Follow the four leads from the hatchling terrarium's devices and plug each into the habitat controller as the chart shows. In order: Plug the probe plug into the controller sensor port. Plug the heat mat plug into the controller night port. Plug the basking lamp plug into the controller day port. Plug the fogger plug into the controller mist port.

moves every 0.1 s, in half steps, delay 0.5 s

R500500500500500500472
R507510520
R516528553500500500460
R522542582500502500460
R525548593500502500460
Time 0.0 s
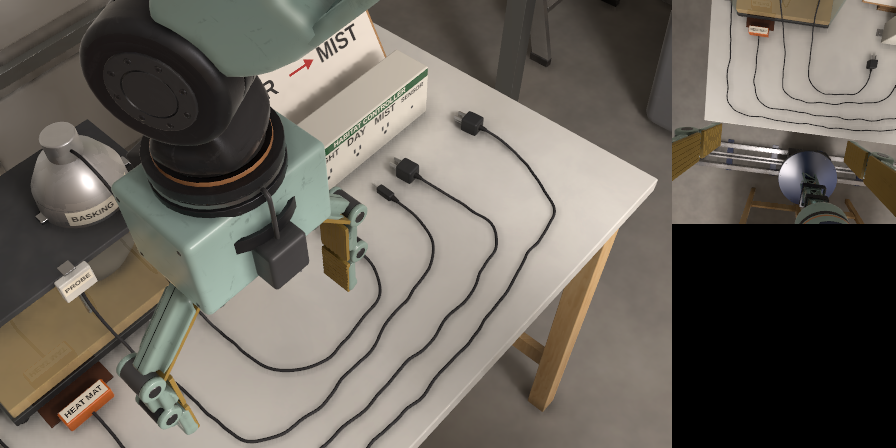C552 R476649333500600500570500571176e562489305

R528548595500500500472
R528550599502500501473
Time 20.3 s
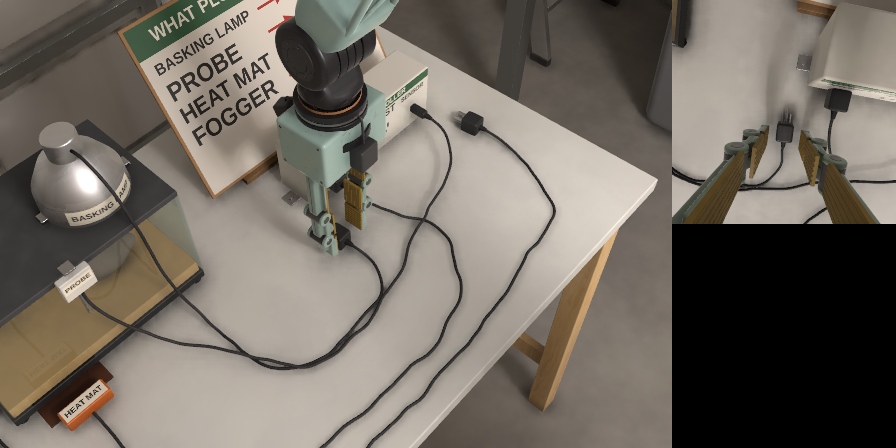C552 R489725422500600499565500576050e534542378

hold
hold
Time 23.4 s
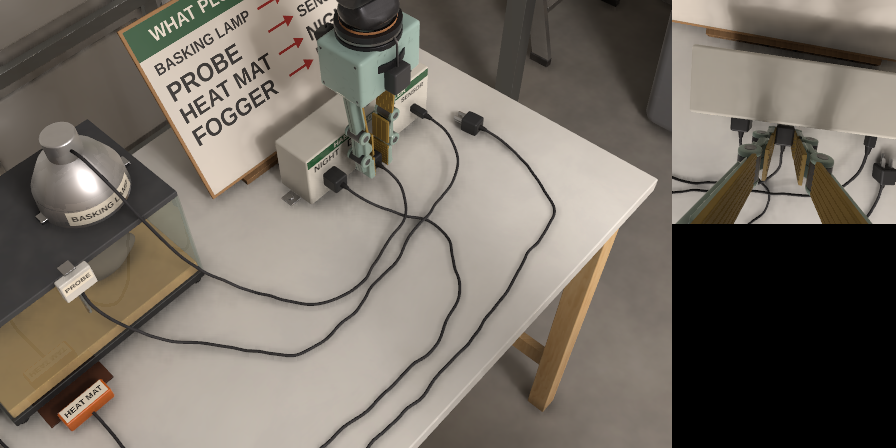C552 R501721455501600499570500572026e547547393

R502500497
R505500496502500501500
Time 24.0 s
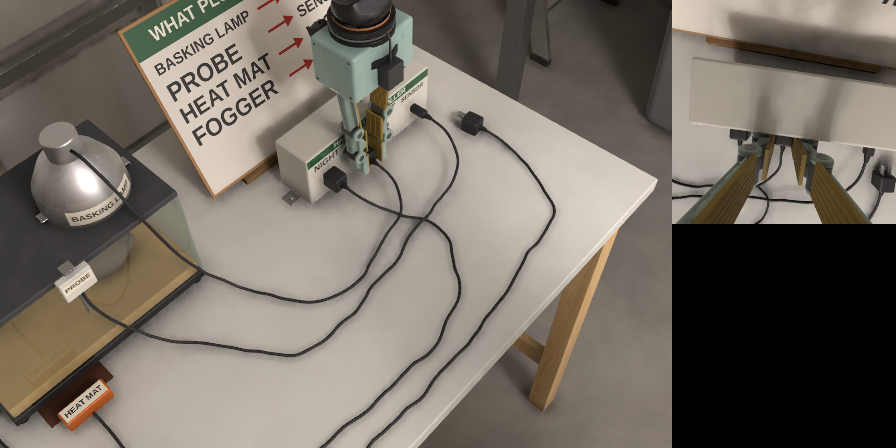C552 R500721456501600500570500572026e546548394

hold
hold
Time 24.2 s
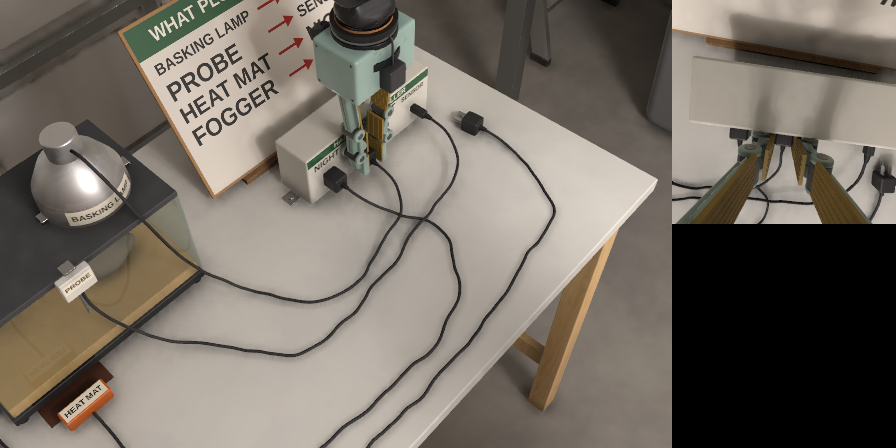C552 R500721456500600500570500572026e547547393

hold
hold
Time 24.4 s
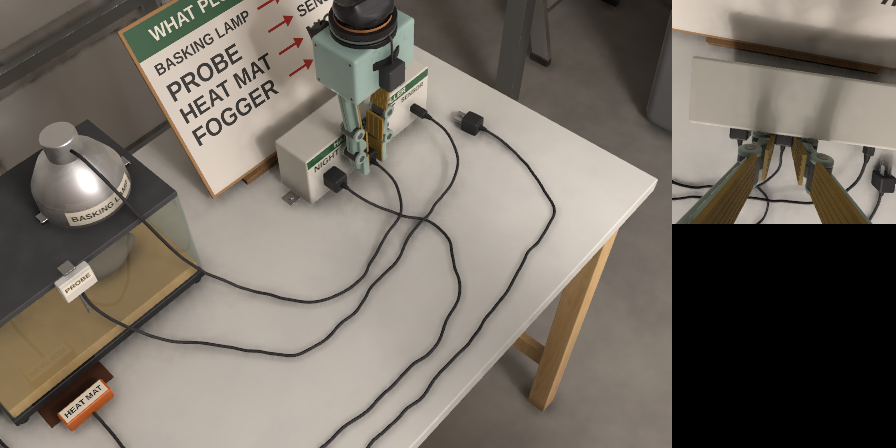C552 R500721456500600500570500572026e546548394

hold
hold
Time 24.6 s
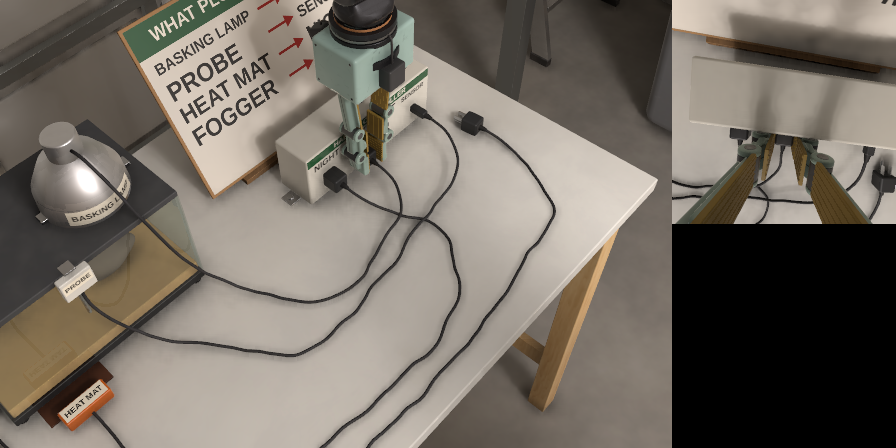C552 R500721456500600500570500572038e546548394

R510472494
R525446493500500500507
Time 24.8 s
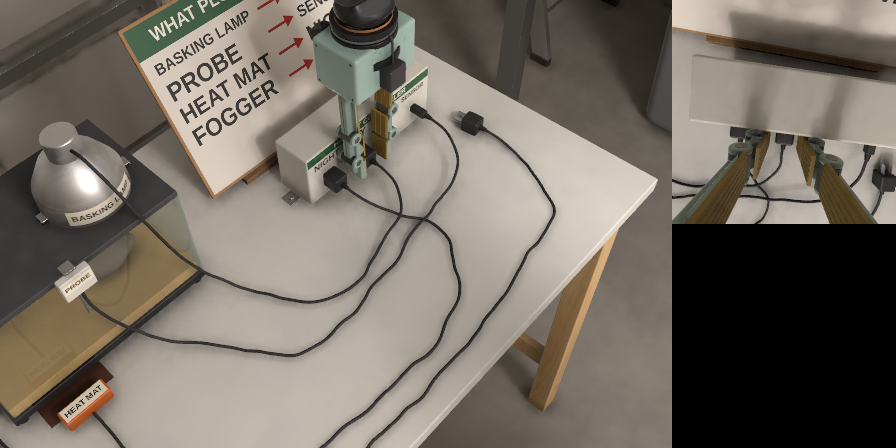C552 R500721456500600499570500572043e546548394

R550444510
R572470532500498500500
R586492547498496499500
R589496549498496499500
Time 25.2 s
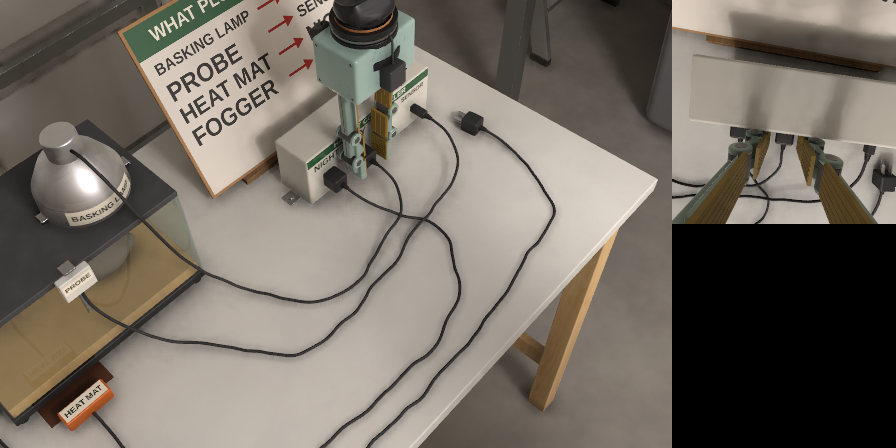C552 R501720456501600499570500572043e547546393

R588502551498496499500
R588502551501496498500
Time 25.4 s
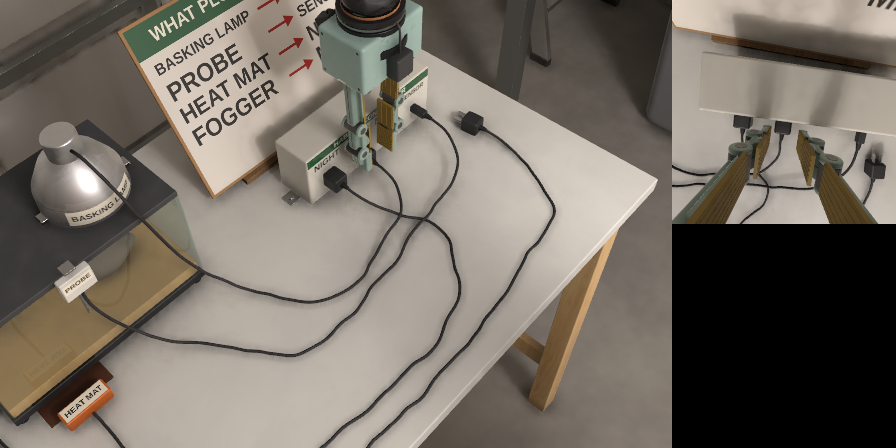C552 R505712456500600500570500572049e551541391

R588502551501496498500
R585506549501496498500
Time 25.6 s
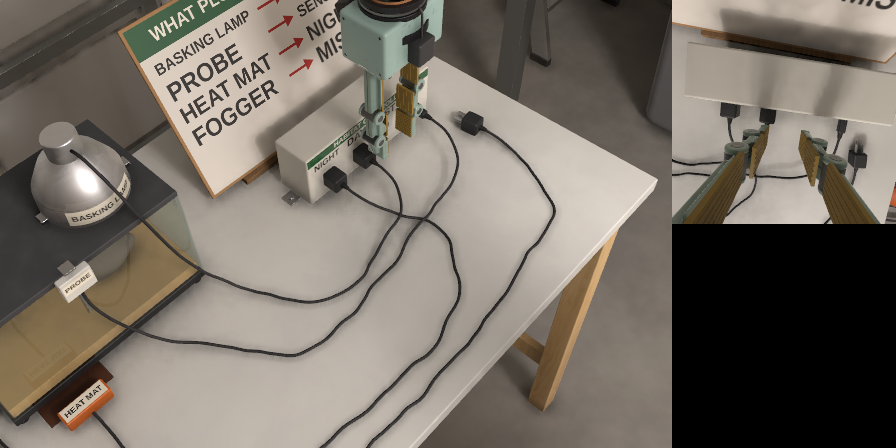C552 R514711461500600500569500573050e557539394

R573520542501496498500
R555528532
